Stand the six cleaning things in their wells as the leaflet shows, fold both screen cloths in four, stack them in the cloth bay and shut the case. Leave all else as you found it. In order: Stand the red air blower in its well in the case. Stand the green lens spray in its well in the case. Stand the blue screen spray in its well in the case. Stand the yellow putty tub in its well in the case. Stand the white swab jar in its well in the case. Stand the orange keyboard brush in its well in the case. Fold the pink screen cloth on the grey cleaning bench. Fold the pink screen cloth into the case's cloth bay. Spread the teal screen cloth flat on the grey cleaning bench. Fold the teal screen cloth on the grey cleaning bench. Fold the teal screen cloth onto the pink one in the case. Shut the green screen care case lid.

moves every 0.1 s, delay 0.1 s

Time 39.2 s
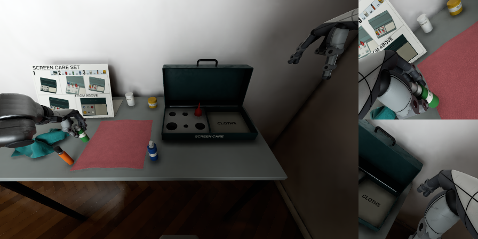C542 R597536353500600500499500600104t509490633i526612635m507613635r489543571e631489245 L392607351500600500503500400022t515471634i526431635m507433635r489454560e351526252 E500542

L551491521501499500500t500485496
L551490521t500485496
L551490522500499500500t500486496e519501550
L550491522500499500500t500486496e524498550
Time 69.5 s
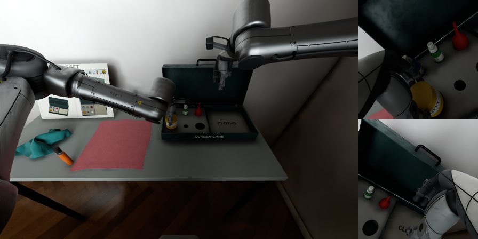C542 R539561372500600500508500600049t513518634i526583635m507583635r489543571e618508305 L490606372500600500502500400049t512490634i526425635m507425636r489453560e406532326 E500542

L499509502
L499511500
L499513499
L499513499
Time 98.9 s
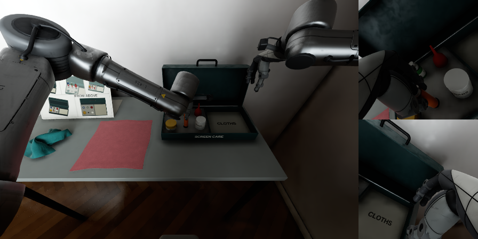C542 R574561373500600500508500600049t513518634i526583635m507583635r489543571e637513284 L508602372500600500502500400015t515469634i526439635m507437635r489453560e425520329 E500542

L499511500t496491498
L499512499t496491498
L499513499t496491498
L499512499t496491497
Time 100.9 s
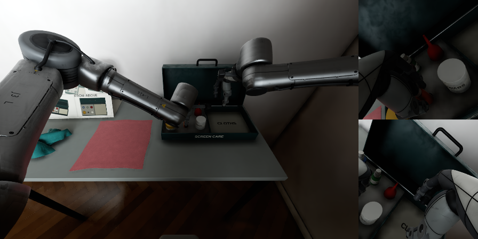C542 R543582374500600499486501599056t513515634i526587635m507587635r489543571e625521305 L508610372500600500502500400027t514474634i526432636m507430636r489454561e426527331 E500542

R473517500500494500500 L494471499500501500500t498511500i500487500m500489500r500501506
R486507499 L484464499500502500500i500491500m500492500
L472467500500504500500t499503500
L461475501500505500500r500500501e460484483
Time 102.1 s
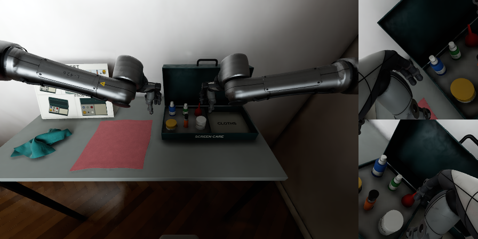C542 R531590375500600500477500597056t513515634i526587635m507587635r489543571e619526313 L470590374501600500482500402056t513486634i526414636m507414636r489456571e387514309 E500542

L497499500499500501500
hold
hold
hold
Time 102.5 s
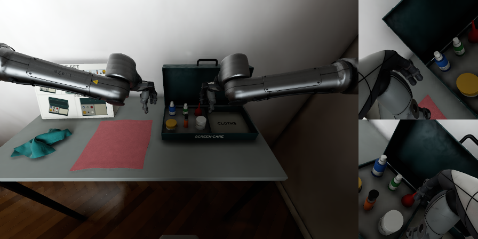C542 R531590375500600500477500597056t513515634i526587635m507587635r489543571e618526313 L466590374500600499481499402056t513486634i526414636m507414636r489456571e385514307 E500542

hold
L500499498
L501499498
hold
L501499499
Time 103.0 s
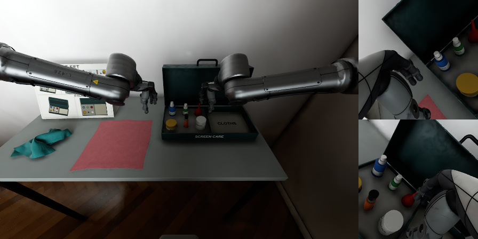C542 R531590375500600500477500597056t513515634i526587635m507587635r489543571e619526313 L466590374500600499481499402056t513486634i526414636m507414636r489456571e385514307 E500542

hold
hold
hold
B498505500
B495514500
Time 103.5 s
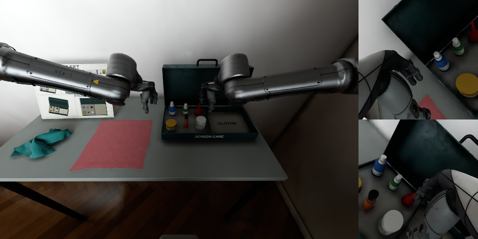C542 R531590375500600500477500597056t513515634i526587635m507587635r489543571e619526313 L467590374500600499481499402056t513486634i526414636m507414636r489456571e385514307 E500542

B492526500
B488536501
B485546501
B482554501
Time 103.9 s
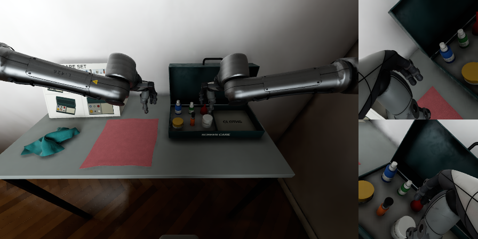C542 R531590374500600500477500597056t513515634i526587635m507587635r489543571e620525313 L466590373500600499481499402056t513486634i526414636m507414636r489456571e386514307 E500542

B480560501
B479564502
B478565502
B478565502
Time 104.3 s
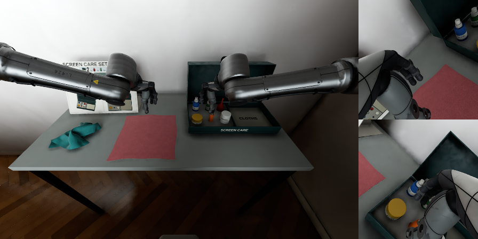C542 R531590375500600500477500597056t513515634i526587635m507587635r489543571e622526314 L467589374500600499481499402056t513486634i526414636m507414636r489456571e389514308 E500542

B479563501
B481559501
B482553501
B485545502
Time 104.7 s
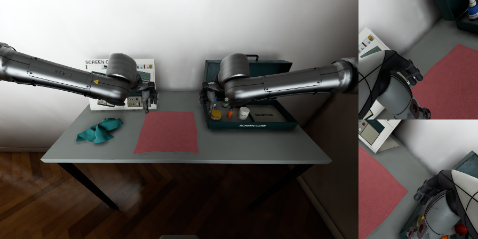C542 R532590375500600500477500597056t513515634i526587635m507587635r489543571e622526314 L467590374500600499481500402056t513486634i526414636m507414636r489456571e389514308 E500542

B488536501
B492525501
B496514500
hold
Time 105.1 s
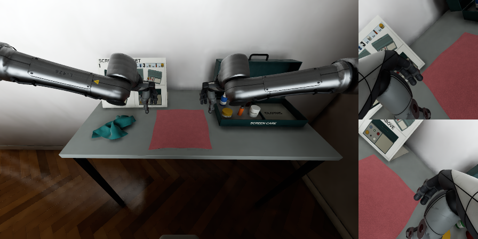C542 R532590375500600500477500597056t513515634i526587635m507587635r489543571e621526313 L467590374500600499481500402056t513486634i526414636m507414636r489456571e388514308 E500542

hold
hold
hold
hold
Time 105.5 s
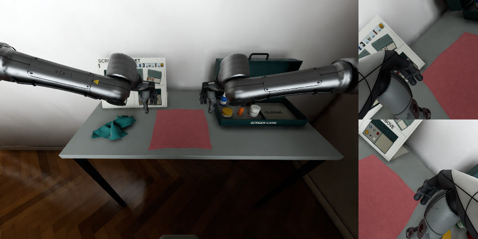C542 R531590375500600500477500597056t513515634i526587635m507587635r489543571e618526312 L467590374500600499481499402056t513486634i526414636m507414636r489456571e385514307 E500542

hold
R500499499
hold
hold
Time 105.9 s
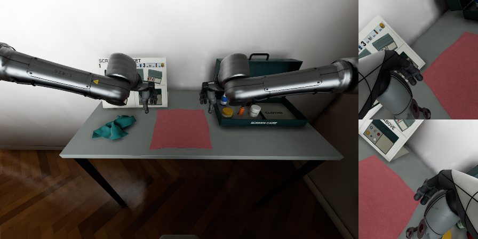C542 R531590375500600500477500597056t513515634i526587635m507587635r489543571e619526313 L467590374500600499481499402056t513486634i526414636m507414636r489456571e385514307 E500542

hold
R501511501500503500500 L502512501500498500500
R502525504500505500500 L505525505500495500500
R503540508500508500500 L508540509500492500500
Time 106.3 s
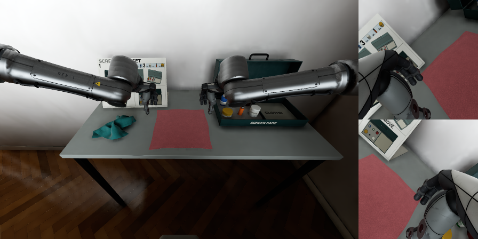C542 R532593375500600500480500598056t513515634i526587635m507587635r489543571e618527314 L467593374500600499483499401056t513486634i526414636m507414636r489456571e386515309 E500542

R504548510500510500500 L510548510501491500500e519532525
R504551510501511500500 L509552510501490500500
R503550508501510500500e490533512 L509550509501491500500
R502546505501507500500 L506546505501493500500
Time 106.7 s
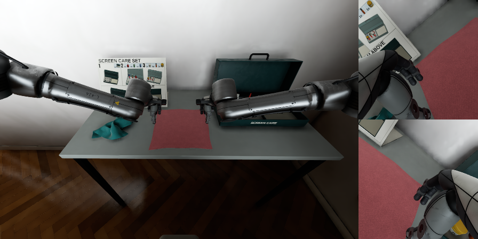C542 R533613379500600500494500600056t513515634i526587635m507587635r489543571e616539318 L471613379500600499496499400056t513486634i526414636m507414636r489456571e392527317 E500542

R501539502501504500500 L504540502
R500528500 L501528500
R500515499 L500516499
R500506499
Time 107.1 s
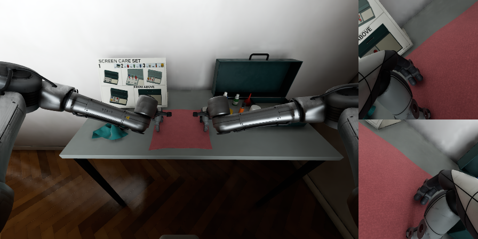C542 R533627381500600500499500600056t513514634i526586635m507586635r489543571e613551320 L472627380500600500501500400055t513486634i526414636m507414635r489456571e396540322 E500542

L500505498
Li499500500
L500505499499499500500m499500500
R500505499m500500501 Lt500500499m499499500e504501502
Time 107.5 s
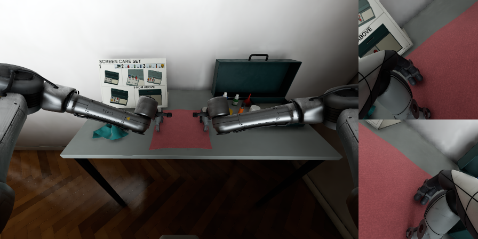C542 R534627382500600501499499600055t513515634i526586635m507587635r489543571e613552321 L472627381500600501501501400055t513485634i526414636m507414635r489456571e397541323 E500542

L499505499
L499505499
Rt500502500i500498500m500499500 Lt500498500i500501500m500501501
R500503499t501505500i500495500m500495500 L499503499499500500500t501495501i500505500m500504501
R500502499 L499502499
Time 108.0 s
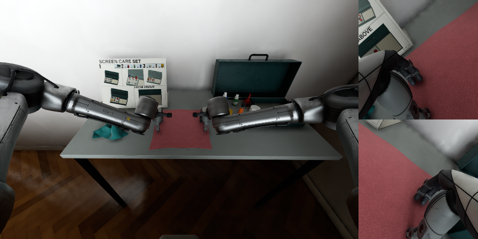C542 R533627382500600501499499600055t513515634i526586635m507586635r489543571e613552321 L472627381500600501501501400055t513485633i525414635m506414635r489456571e397541324 E500542

Ri500495500 L499502499i500505500m500505500
Rt501504500i500495500m500496500 Lt501495500i500505500m500505500
Rt501504500i500495500m500496500 Lt501495500i500505500m500505500
Ri500495500m500496500 Lt501495500i500505500m500505500
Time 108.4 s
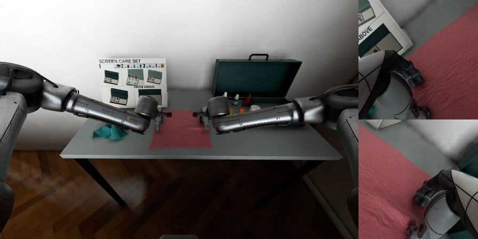C542 R533627382500600501499499600047t513518634i526581635m507581635r489543571e613551321 L472627381500600501501501400047t513483634i525419635m506419635r489456571e397540323 E500542

Rt501504500i500495500m500496500 Lt501495500i500505500m500505500
Rt501504500i500495500m500496500 Lt501495500i500505500m500504500
Rt501504500i500495500m500496500 Lt501495500i500505500m500504500
Rt501504500i500495500m500496500 Lt501494500i500505500m500504500
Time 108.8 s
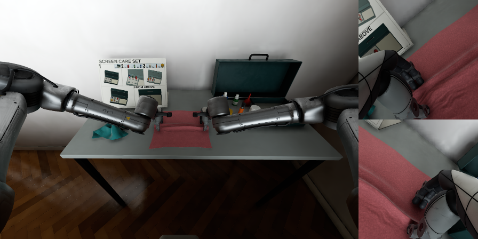C542 R533627382500600501499499600039t514521634i526575635m507576635r489543571e613551321 L472627381500600500501500400038t514479634i525425635m506425635r489456571e397540323 E500542

Rt501504500i500495500m500496500 Lt501494500i500505500m500504500
Rt501504500i500495500m500496500 Lt501494500i500505500m500504500
Rt501504500i500495500m500496500 Lt501493500i500505500m500504500
Rt501504500i500495500m500496500 Lt501493499i500505500m500504500
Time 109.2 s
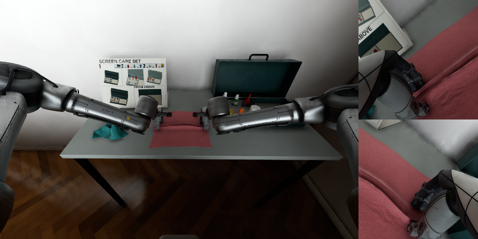C542 R533627382500600501499499600030t514524634i526570635m507571635r489543571e613551321 L472627381500600500501500400029t514475635i525431635m506430635r489456571e397540323 E500542

Rt501504500i500495500m500496500 Lt501493499i500505500m500504500
Rt501504500i500495500m500496500 Lt501493500i500505500m500504500
Rt501504500i500495500m500496500 Li500505500m500504500
Rt501504500i500495500m500496500 Lt501496500i500505500m500504500
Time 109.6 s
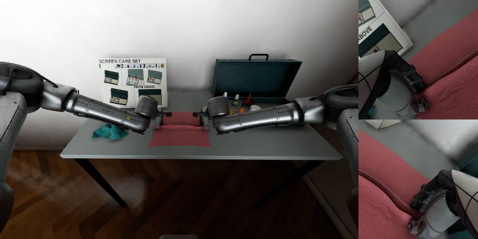C542 R533627382500600501499499600021t515527634i526563635m507566635r489543571e613551321 L472627381500600501501501400016t516468634i525437635m506435635r489456571e397540323 E500542

Rt501505500i500495500m500496500 Lt501494500i500505500m500504500
Rt501505500i500495500m500496500 Lt501494500i500505500m500504500
Rt501505500i500495500m500496500 Lt501494500i500505500m500504500
Rt501505500i500495499m500496500 Lt501493499i500506499m500504500
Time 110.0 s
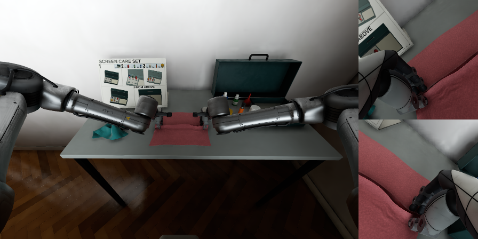C542 R533627382500600501499499600011t516532634i526557636m507560635r489543571e613551321 L472627381500600500501500400006t516464635i525443636m506440635r489456571e397540323 E500542

Rt501505500i500495499m500496500 Lt501492499m500505500
Rt501505500m500496500 Lm500505500
Rt501505500m500496500 Lt500498500m500505500
Rt500501500m500495500 Lt501489497i498506498m500504498
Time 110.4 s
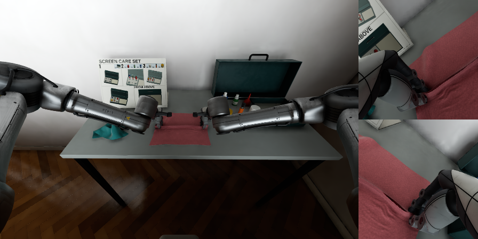C542 R533627382500600500499500600002t516536634i526552635m507556635r489543571e613551321 L472627381500600500501500400000t517461635i526446636m507445636r489456571e397540323 E500542

Rt501510497i498495498m500496498 Lt503473490i496513495m499510494r500500498
Rt503525491i495489495m499490494r500500498 Lt505460480i493519491m498517489r500500497
Rt505539482i493483491m498484489r500500497 Lt506457477i492521490m498519488r500500497
Rt505541480i493480490m497482489r500500497 Lt506458477r500500497
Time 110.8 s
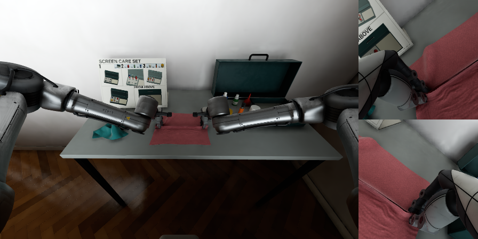C542 R533627382500600500499500600000t516537634i525552635m508553635r489543570e613551321 L472627381500600500501500400000t517459635i527448635m507446635r489456569e397540323 E500542

Rt505541480r500500497 Lt506458477r500500497
Rt505540480r500500497 Lt506458477r500500497
Rt505541479r500500497 Lt506458477r500499497
Rt506541479r500501497 Lt506457477r500499497
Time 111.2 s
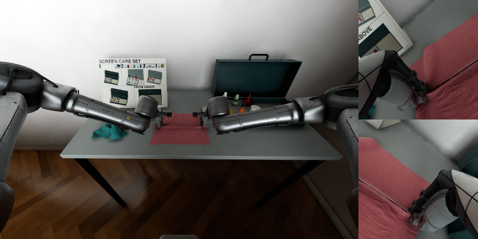C542 R533627382500600500499500600000t516538634i526552635m507553635r489543566e613551321 L472627381500600500501500400000t517459635i527447635m506447635r489456565e397540323 E500542

R500500499t506541479m497482488r500501497 L499500499t506458477r500499497
R500490499t506541479r500501497 L499490499t506457477
R500476499t506541479e500482499 L500477499t506458477r500499498
R500460497t506541479r500501498e501472498 L500461496t506458477e497472494
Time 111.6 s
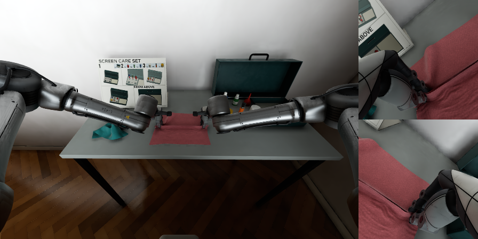C542 R533625381500600500499500600000t516538634i526552635m507553635r489545562e613551320 L472625380500600500501500400000t517459635i527447635m506447635r489455562e397539322 E500542

R500451493t506541479e502468496 L500450493t506458477r500498499e498465492
R499449486t506541479r500502499e503468494 L501448487t506458477e496464490
R500452480t506541479 L500452480t506458477e495468488
R499455474t506541479 L500456474t506458477e493470486
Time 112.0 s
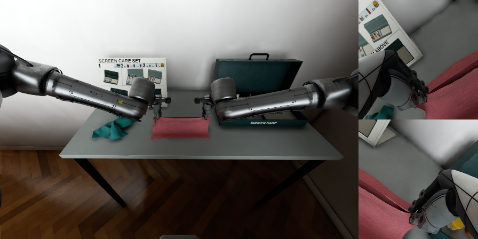C542 R533606378500600501499499600000t516538634i526552635m507553635r489546560e615538318 L473606377500600501501501400000t517459635i527447635m506447635r489453560e395526319 E500542

R499459471t506541479 L500459471t506458477e493473485
R499466473t506541479 L500466473t506458477e493476486
R500473478t506541479 L500473478t506458477
R500485487t506541479 L500485488t506458477
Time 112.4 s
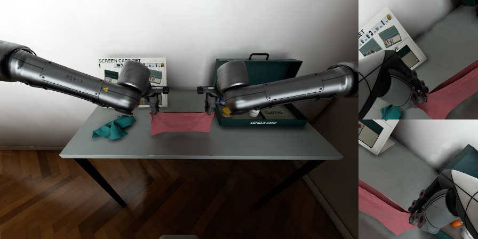C542 R533590367500600501499499600000t516538634i526552635m507553635r489547560e618527313 L473590366500600501501501400000t517459635i527447635m506447635r489453560e391514312 E500542

Rt506541479 L500495496t506458477
Rt506541479 Lt506458477
Rt506541479 Lt506458477
Rt506541479 L500499498500501500500t506458477
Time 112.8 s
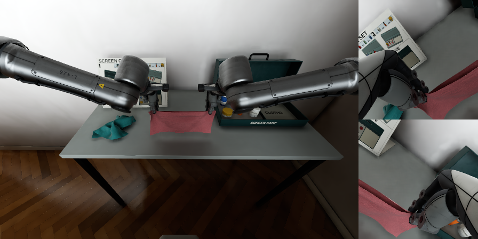C542 R533588365500600500499500600000t516538634i526552635m507553635r489547560e619524312 L473588365500600500501500400000t517459635i527447635m506447635r489453560e391512310 E500542

Rt506541479 Lt506458477
Rt506541479 Lt506458477
R500499499t506541479 Lt506458477
Rt506541479 Lt506458477
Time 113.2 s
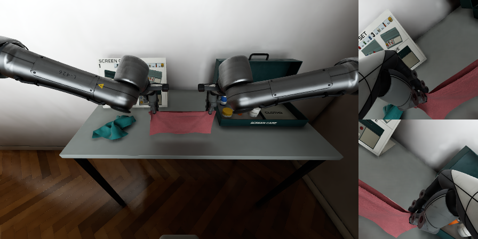C542 R533588365500600500499500600000t516538634i526552635m507553635r489547560e619524312 L473588364500600500501500400000t517459635i527447635m506447635r489453560e391512311 E500542

Rt506541479 Lt506458477
Rt506541479 Lt506458477
Rt506541479 Lt506458477
Rt506541479 Lt506458477
